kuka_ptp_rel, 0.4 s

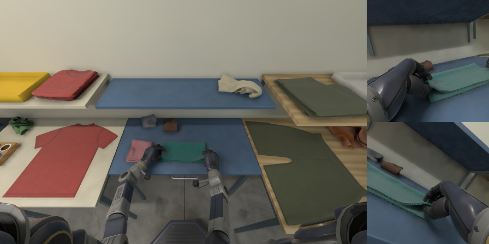R joints -102 26 131 70 -69 32 42, 499 -124 829, 67 12 -74, 74 -2 67, 8, tips 15 36 124, 22 59 126, 4 57 124, -13 59 122, -28 61 109. L joints 12 4 1 55 110 -47 -96, 520 124 834, 46 -63 -63, -80 2 -60, 9, tips 15 -36 124, 21 -59 126, 4 -61 125, -13 -60 121, -29 -65 111. Torso joints 707. Base. Head 0 48. Camera 111 1 1566, 67 0 -75, 0 -100 0

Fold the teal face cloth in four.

R: PTP_REL {A1 2.64, A2 1.38, A3 -0.09, A4 0.43, A5 -3.82, A6 1.30, A7 1.59}
R: GRIP(21.0)
R: SET_thumb({thumb_x 0.2, thumb_y 0.2, thumb_z -0.3})
R: SET_index({index_x -1.4, index_y 1.7, index_z 0.3})
R: SET_middle({middle_x 0.1, middle_y 2.2, middle_z -0.3})
R: SET_ring({ring_x 0.0, ring_y 4.1, ring_z 0.1})
R: SET_little({little_x 0.7, little_y 3.7, little_z 0.2})
L: PTP_REL {A1 -0.02, A2 0.00, A3 -0.07, A4 0.47, A5 -0.34, A6 0.23, A7 0.58}
L: GRIP(20.9)
L: SET_thumb({thumb_x -0.2, thumb_y -0.1, thumb_z 0.0})
L: SET_index({index_x 0.2, index_y 0.9, index_z -0.4})
L: SET_middle({middle_x 0.2, middle_y 0.3, middle_z -0.1})
L: SET_ring({ring_x 0.0, ring_y -3.4, ring_z 0.4})
L: SET_little({little_x -0.1, little_y -0.9, little_z -0.3})
